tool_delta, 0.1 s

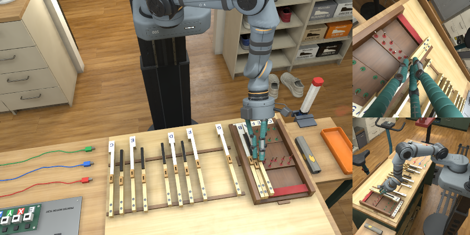R 236 796 473, 5 81 -59, 13 -59 -80, 15. Camera 893, -5 77 63, 100 7 0

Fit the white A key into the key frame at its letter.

R500498502500500500496
